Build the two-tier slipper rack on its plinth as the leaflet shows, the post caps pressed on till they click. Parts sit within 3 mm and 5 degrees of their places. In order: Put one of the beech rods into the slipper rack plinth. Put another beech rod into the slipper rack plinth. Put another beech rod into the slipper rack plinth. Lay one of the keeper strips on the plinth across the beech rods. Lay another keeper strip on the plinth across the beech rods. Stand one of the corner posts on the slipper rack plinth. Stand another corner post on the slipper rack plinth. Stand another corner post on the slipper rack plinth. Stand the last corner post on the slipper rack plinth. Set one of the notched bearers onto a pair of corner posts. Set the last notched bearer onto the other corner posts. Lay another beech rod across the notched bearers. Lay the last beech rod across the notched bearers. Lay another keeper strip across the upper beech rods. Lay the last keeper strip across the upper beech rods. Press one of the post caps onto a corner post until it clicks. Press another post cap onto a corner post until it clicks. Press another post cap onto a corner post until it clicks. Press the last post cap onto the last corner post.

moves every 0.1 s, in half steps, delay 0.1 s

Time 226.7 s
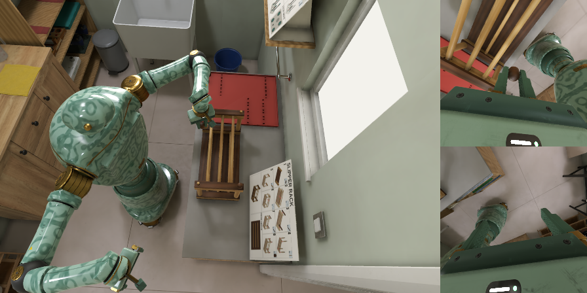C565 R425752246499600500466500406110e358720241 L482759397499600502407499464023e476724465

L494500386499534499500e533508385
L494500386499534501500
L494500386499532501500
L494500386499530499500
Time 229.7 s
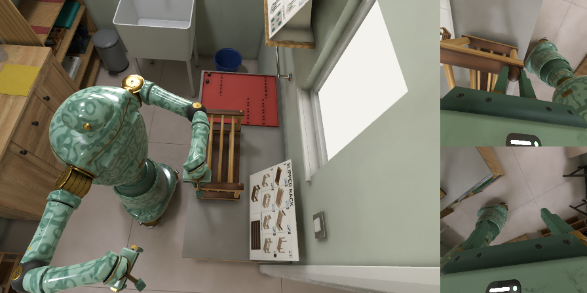C565 R425752246500600500466500406110e358720241 L480771330500600501400500505023e478734400

L500514500
L500508500
L501500501
L500492503
L499488501
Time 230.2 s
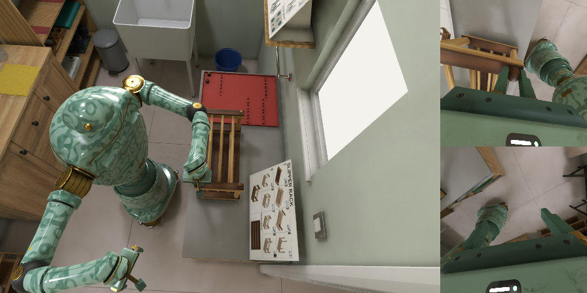C565 R425752246499600500466500406110e358721241 L481771330499600501400499506023e478734400

L499488501
hold
hold
hold
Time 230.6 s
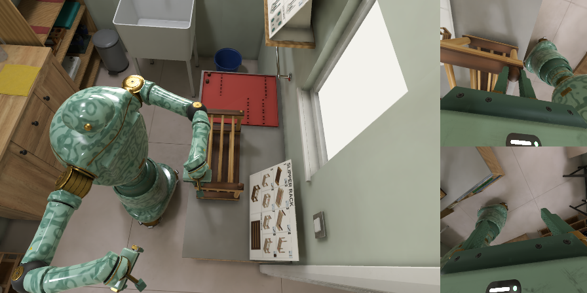C565 R425752246500600500466500406110e358720241 L481769330499600501400499506023e478733400

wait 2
L499500501
L499504501e500508497
L500506500e499512496
L500506500501500499511
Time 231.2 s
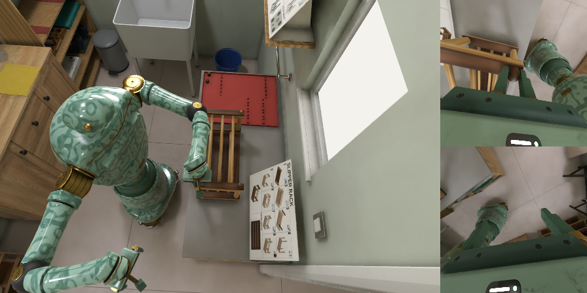C565 R425752246499600500466500406110e358720241 L481770330499600501400499506023e478734400

hold
hold
L499500501
hold
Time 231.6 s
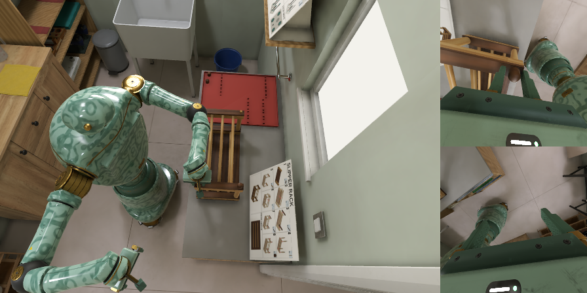C565 R425752246499600500466500406110e358720241 L481771330500600502400500506034e478734399

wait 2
L499478501
L499456501
L497448500
L499452501
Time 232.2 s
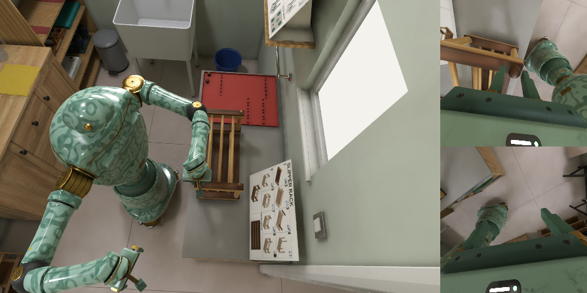C565 R425752246499600500466500406110e358720241 L481766331500600502400500506034e478731399

L500456511499498501500
L501462528497492500500
L501476559496484499500
L502492588494476500500e531500594
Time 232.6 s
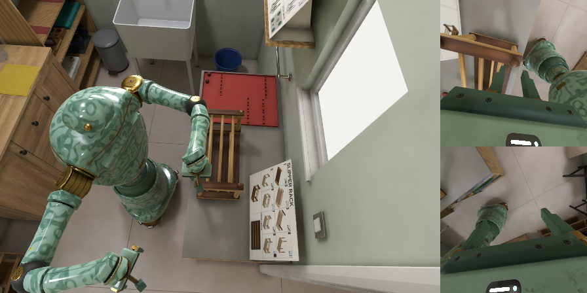C565 R425752246499600500466500406110e358720241 L481757333500600501400500503034e478723402

L505500605494470500500e529504611
L503504609494468500500e521504617
L504502612493468499500e511502621
L502504613494468500500e501504623
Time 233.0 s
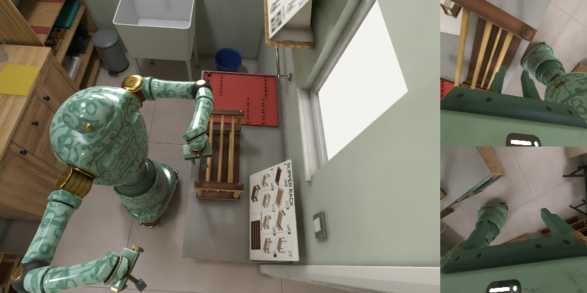C565 R425752246499600500466500406110e358720241 L481756353501600496401501483034e484723424

L504504612494468500500e491506622
L504504612494468500500e481510621
L504506612496468499500
L504506615496468499500
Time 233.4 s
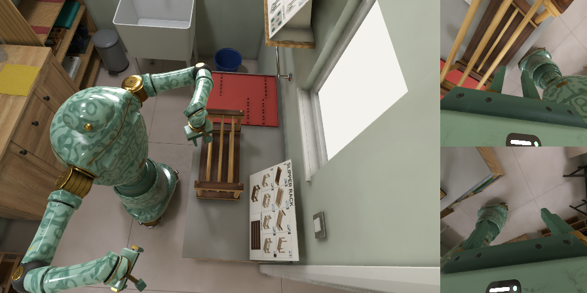C565 R425752246499600500466500406110e358721241 L482757377504599491408500460034e482725450

L505506613494468497500
L505506613496468496500
L505506613496468496500
L505504613496468496500
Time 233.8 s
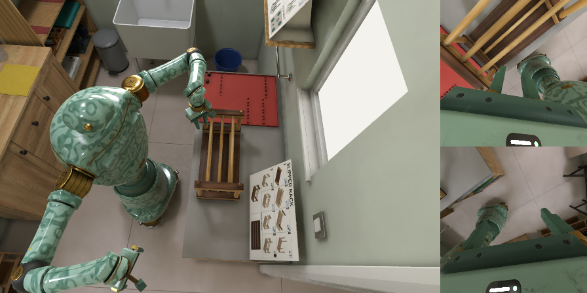C565 R425752246500600500466500406110e358721241 L482759401509599488420500440034e471727476

L505506616496468496500
L505508616497468497500
L505514613499468496500
L505520610497468494500
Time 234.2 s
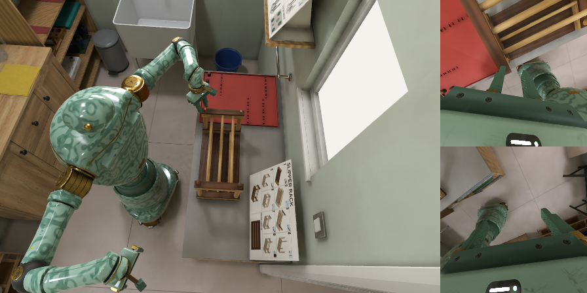C565 R425752246500600500466500406110e358721241 L483760425515598486436499423034e451731496

L505532607497470494500
L503544606500472494500
L503550603500472494500
L503554600500472494500e403512520
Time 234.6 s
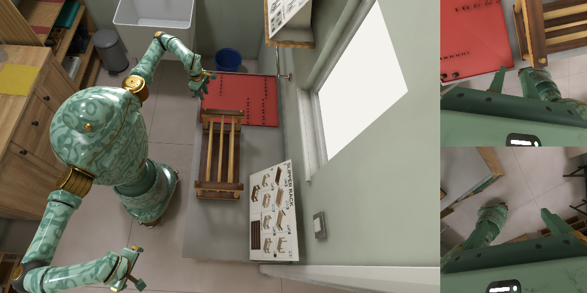C565 R425752246500600500466500406110e358721241 L484767447522597488455499411034e427733507

L505554599500472494500e417518511
L503554600498472493500e424518504
L503554600498472493500e429518501
L503554600498474493500e441520498
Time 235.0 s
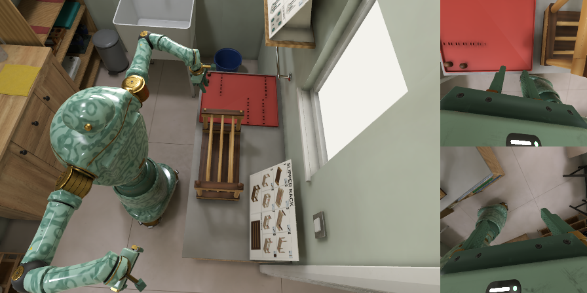C565 R425752246500600500466500406110e358721241 L485777466527596491472499404034e408736510

L503556598500476494500e450526497
L503554598500480494500e463522495
L503554598500488497500e474524495
L502554599501494499500e484522496
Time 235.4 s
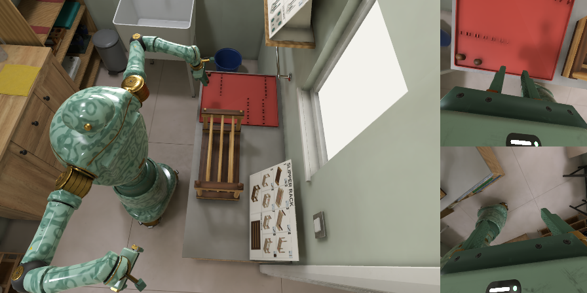C565 R425752246499600500466500406110e358721241 L485791489533594496491499400034e397741509

L500556598e493526496
L502554593e501522499
L503550575500500500500e506518500
L502542555e508518497
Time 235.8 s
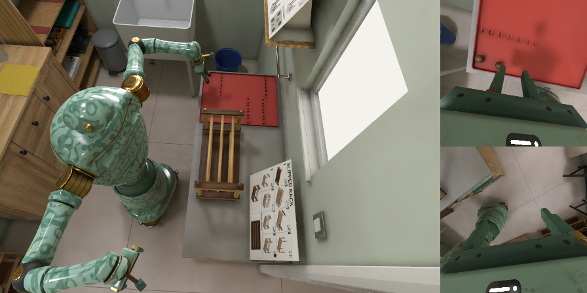C565 R425752246499600500466500406110e358721241 L485803510533594497494499400034e395746508

L502534530
L503522508
L501510501
hold
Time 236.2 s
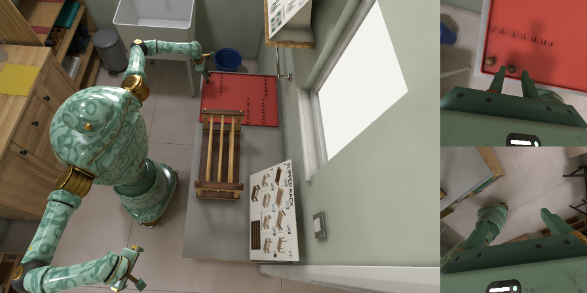C565 R425752246499600500466500406110e358720241 L485811517533594497494499400034e396749508

hold
hold
hold
L500518500
L500538500
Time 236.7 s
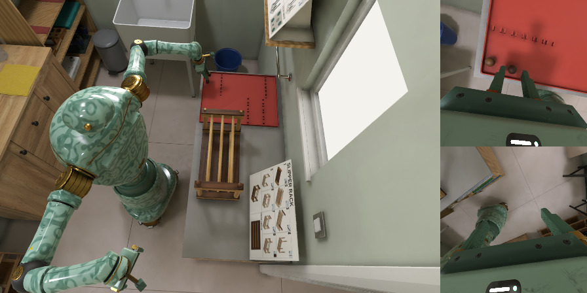C565 R425752246499600500466500406110e358720241 L486811517534594497494499400034e396749508

L500546500
L500542500e506518497
L500536500
L500530500
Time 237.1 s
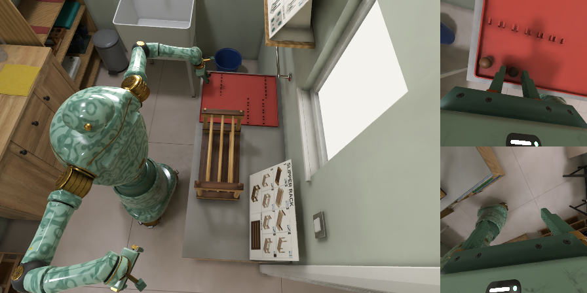C565 R425752246499600500466500406110e358721241 L486820517533594497494499400034e398751508

L500518500500498500500
hold
hold
L497498500500500500466
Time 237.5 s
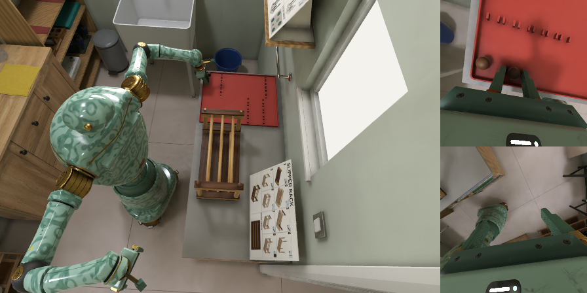C565 R425752246500600500466500406110e358721241 L486824517533594497495499400034e399752507

hold
hold
L500500500
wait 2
L500474500
L500448497
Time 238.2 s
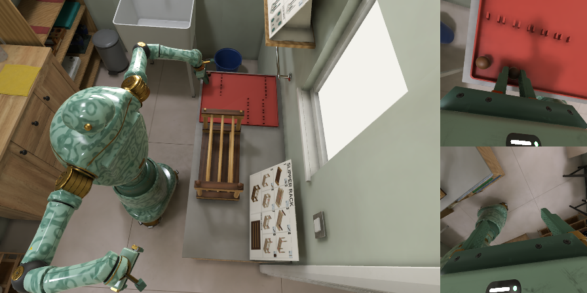C565 R425752246499600500466500406110e358721241 L486824517533594497495499400023e399752507

L507428484500496500500e492480503
L516422466500490500500e501480504
L529426444500484500500
L537438427500480500500
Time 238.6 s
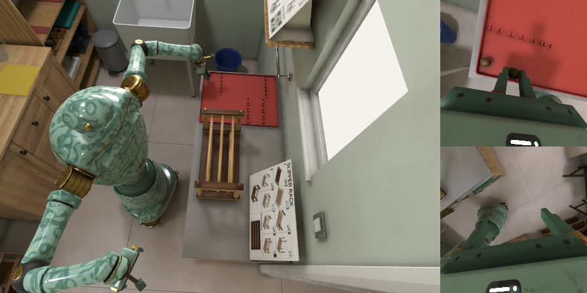C565 R425752246499600500466500406110e358720241 L487812515534594498497499400023e398748508

L541442417500478500500
L541442417500476500500e555476503
L541440417500476500500e564480500
L539442419499478499500e568480496
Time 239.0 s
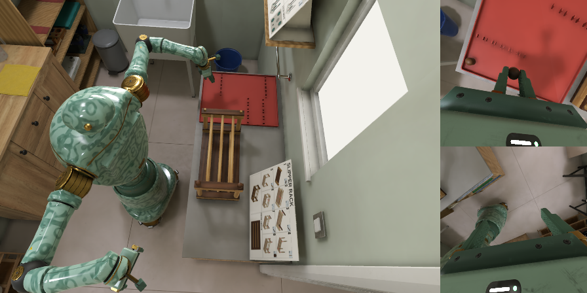C565 R425752246499600500466500406110e358721241 L494799500533594504512500401023e407742509

L539444419499478499500e575478492
L537446422500478500500e583484486
L530458437500482500500e568488485
L523468453500486500500
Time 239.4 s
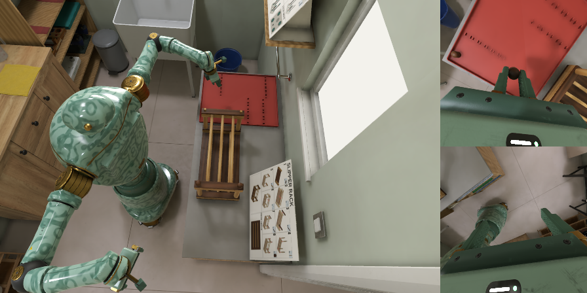C565 R425752246499600500466500406110e358721241 L504785481532594511530500405023e422737508

L523470453497486500500
L527466443497484500500
L534460427500482500500
L538456417500480500500
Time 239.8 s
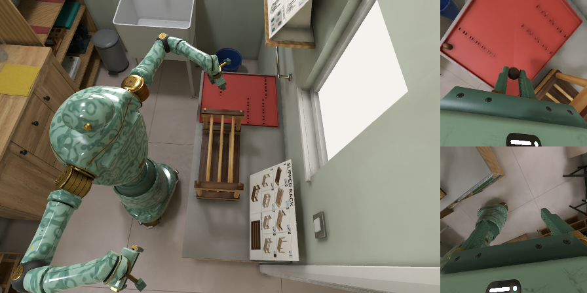C565 R425752246500600500466500406110e358720241 L509778470530594513541500409023e435735504

L541452412500478500500
L541452412500478500500
L541452412500478500500
L541454412500480500500
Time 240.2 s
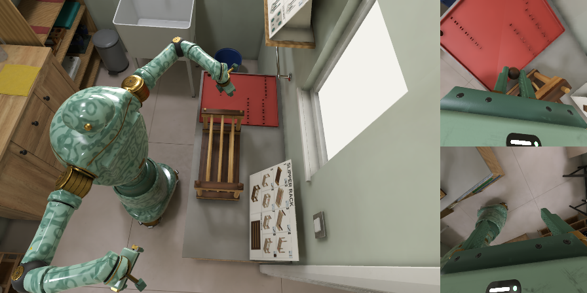C565 R425752246499600500466500406110e358721241 L518768452527594519555501416023e455730493

L539456413500484500500
L537464419500486500500
L528476436
L519492454500498497500
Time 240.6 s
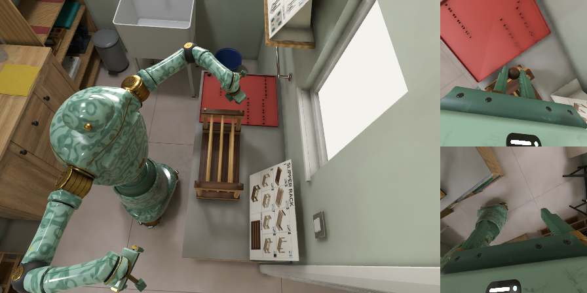C565 R425752246499600500466500406110e358720241 L527760434524594523566502424023e470723476

L512512470
L509528479499500499500
L507532487
L503524497
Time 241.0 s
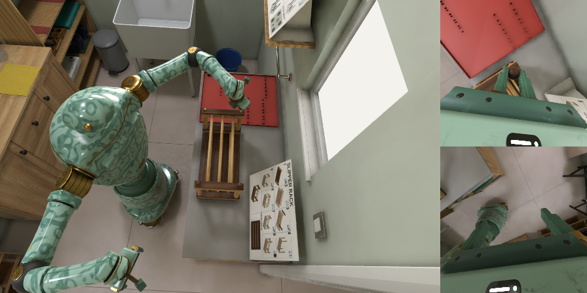C565 R425752246499600500466500406110e358721241 L531761426524594523567501425023e474723469

L499512501
hold
hold
hold
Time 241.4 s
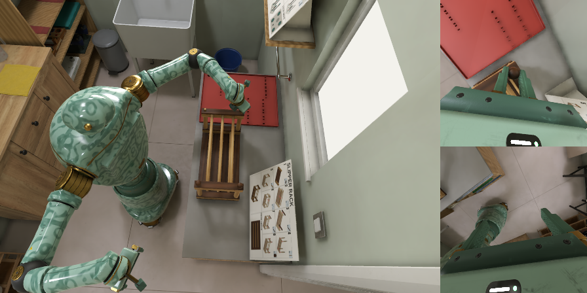C565 R425752246499600500466500406110e358721241 L531765425524594523566501425023e474724469

hold
L499502501
L499506501
L499512501
L499514501
L499518501
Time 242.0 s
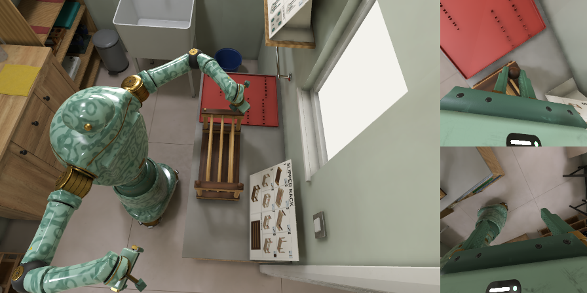C565 R425752246499600500466500406110e358721241 L531766425524594523566501425023e474725469

L499522501
L500520500
L500516500
L499520501
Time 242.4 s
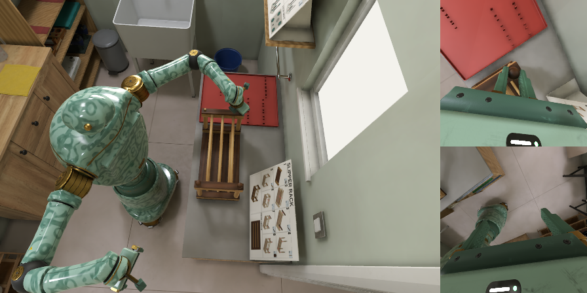C565 R425752246500600500466500406110e358720241 L531769425525594523566501425023e474727470

L500522503
L501522501
hold
L500516503
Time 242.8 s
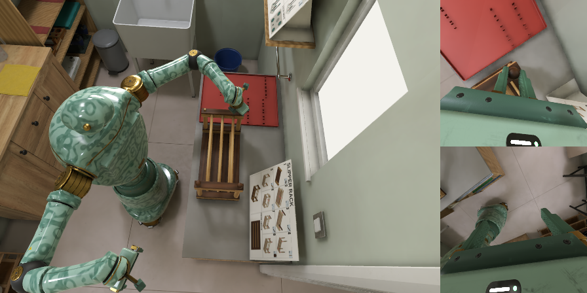C565 R425752246500600500466500406110e358720241 L531770425526594523566500425023e474727470

L500510503
L500502503
L500494503
L499490501500498503500
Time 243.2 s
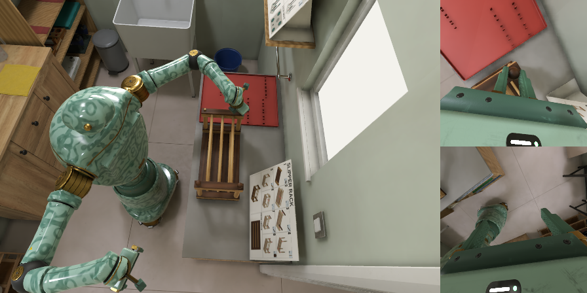C565 R425752246499600500466500406110e358721241 L531770425525594523566501425023e474727470

L499488501
hold
hold
hold
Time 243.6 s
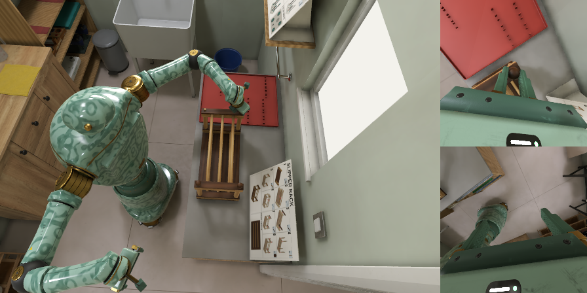C565 R425752246499600500466500406110e358721241 L531769426524594523567501426023e474726470

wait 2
L499500501
L499504501
L497506500
L499506499500500500512
L500504500
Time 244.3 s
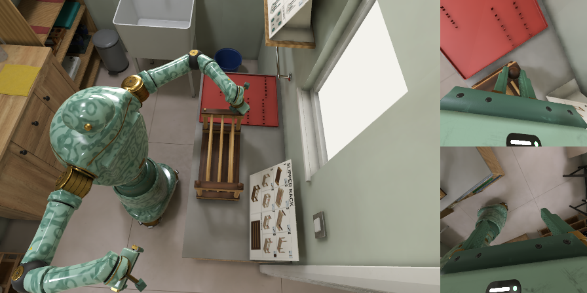C565 R425752246499600500466500406110e358721241 L531769426524594523567501426023e474726470

hold
L499500501
hold
hold
L499476501
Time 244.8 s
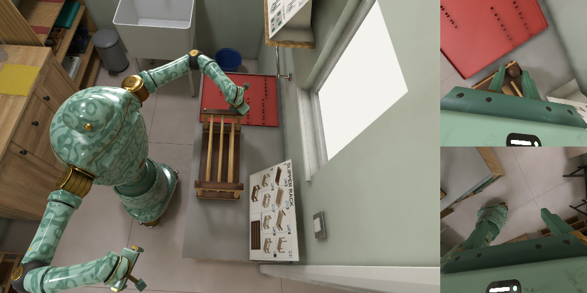C565 R425752246499600500466500406110e358721241 L531770426524594523567501426035e474727470

L500454500
L499448499
L497452500
L495456509
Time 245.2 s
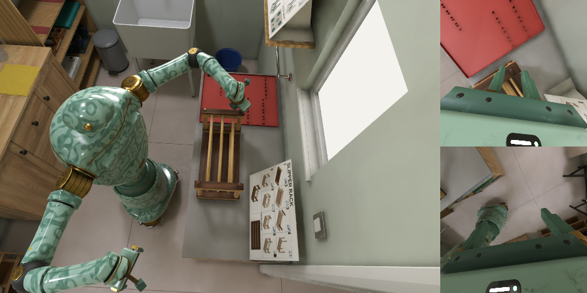C565 R425752246499600500466500406110e358721241 L531761425524594523567501426035e474723469

L493462519500496500500
L488480533500492500500
L481502546501488501500
L473520568501484501500
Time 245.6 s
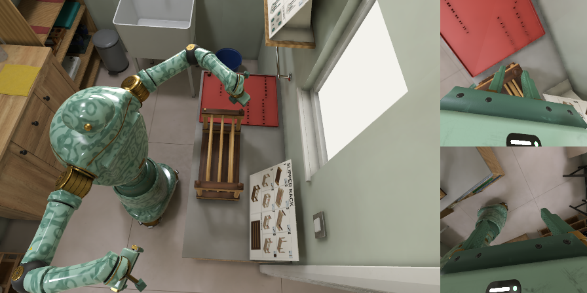C565 R425752246499600500466500406110e358721241 L529756430523594524570501428035e472719471

L466532593500478500500
L461538604500474500500
L458540604500474500500
L461540601500476500500
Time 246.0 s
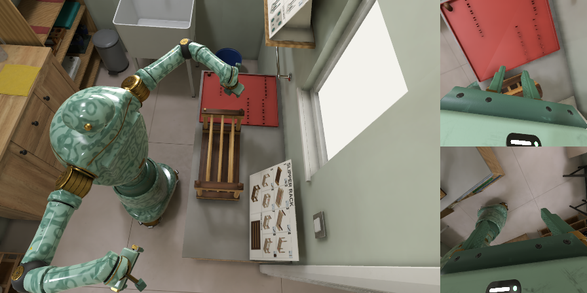C565 R425752246499600500466500406110e358721241 L522763450519594527580501441035e464723484

L459540600500476500500
L462538594501476501500
L468534583501478501500
L474526564500484500500
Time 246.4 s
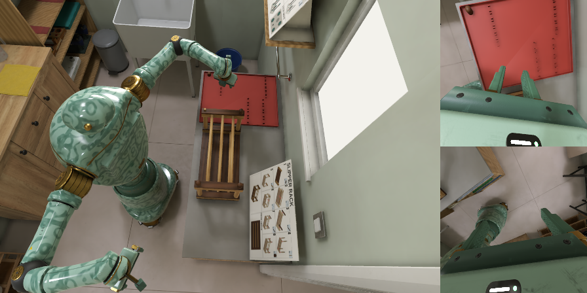C565 R425752246500600500466500406110e358721241 L513771470514594530590501456035e451730496

L481520548500488500500
L476530560501486501500
L469544581501480501500
L462550594500478500500
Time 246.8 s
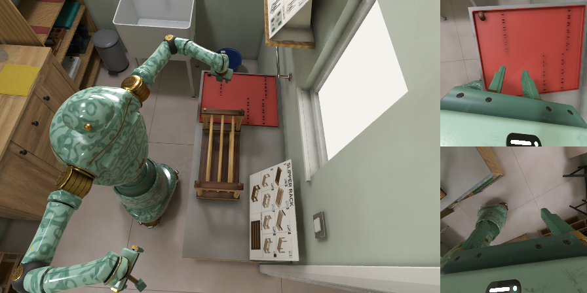C565 R425752246499600500466500406110e358721241 L508778483510594532594501466035e442734501

L461550596501476499500
L461552596501476499500
L464552593500478500500
Re500498500 L462554594500480500500e452520512
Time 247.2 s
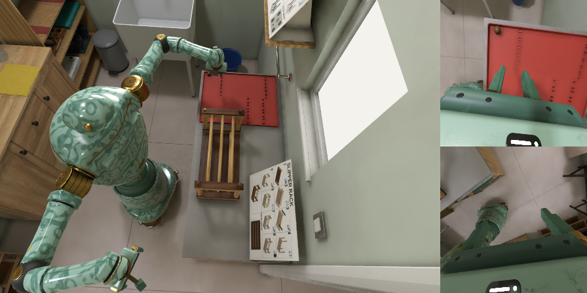C565 R425752246500600500466500406110e358721241 L500789503505594533599501483035e429737506

L462554594500482500500
L464554593500488500500
L464554590501494499500
L470552574501498499500
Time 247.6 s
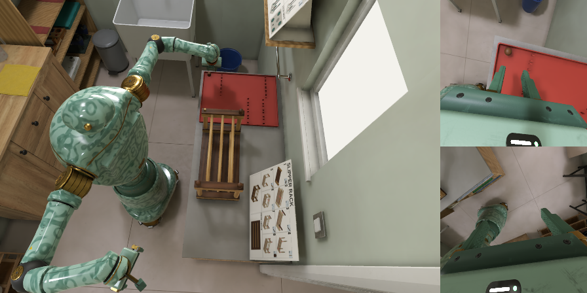C565 R425752246500600500466500406110e358720241 L493799521501594533600502494035e421740508

L478546554e486512500
L489534528e494510500
L497524509e499508499
L500512500
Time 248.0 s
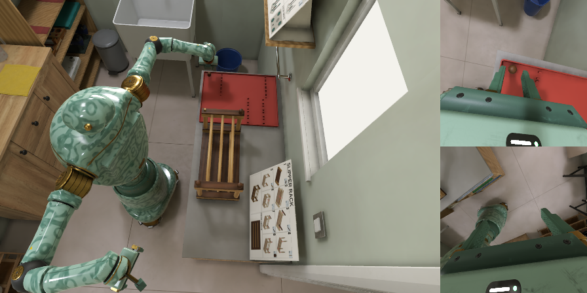C565 R425752246499600500466500406110e358720241 L488810533501594533600501495035e417742509

hold
hold
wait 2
L500518500
L500538500
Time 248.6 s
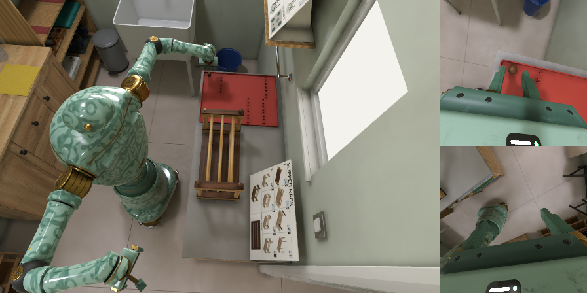C565 R425752246499600500466500406110e358720241 L488811533501594534600501494035e417743509

L501546501
L500542500
L500536500
L500530500
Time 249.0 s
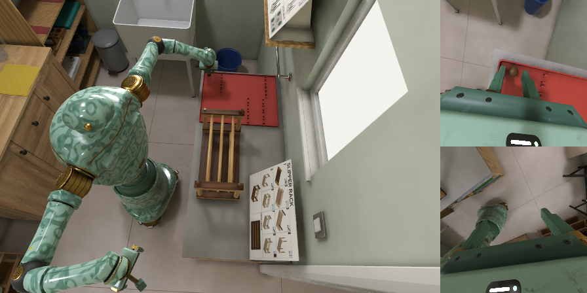C565 R425752246499600500466500406110e358720241 L488820533501594534600501495035e420742508

L500518500
hold
hold
L499498499499500499466
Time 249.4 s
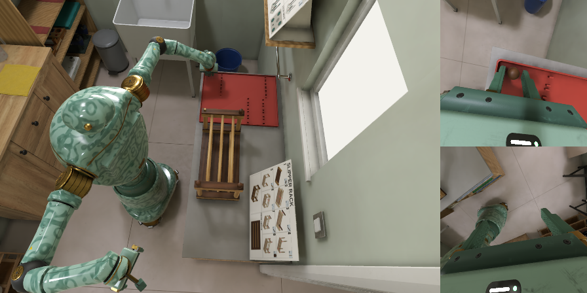C565 R425752246499600500466500406110e358720241 L488824533501594534600501495035e422742508

hold
hold
hold
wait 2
L499474501
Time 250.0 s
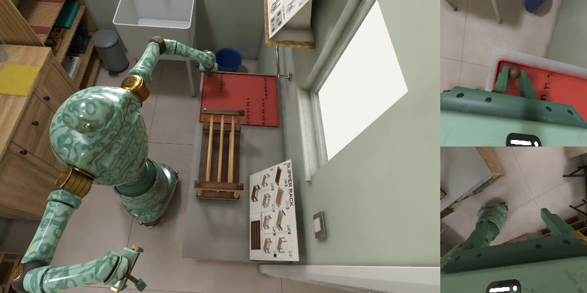C565 R425752246499600500466500406110e358720241 L488824533501594533600500495023e422742508

L499448499500502500500e479504505
L498436493500508500500e473506505
L498434484501514501500e472508503
L498444470501526501500
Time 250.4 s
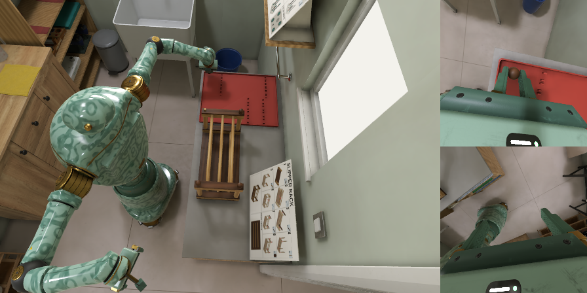C565 R425752246499600500466500406110e358720241 L488815532503594533600500492023e417743509

L501456456501540501500
L502460446501550501500
L502458438500554500500
L500456436499556501500e472508501
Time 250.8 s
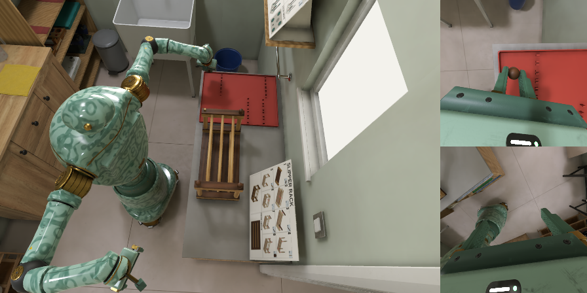C565 R425752246499600500466500406110e358720241 L488805523511594532594501465023e411744509

L500456436499556501500e476514499
L502458435500556500500
L502462435500556500500
L500462434499556501500
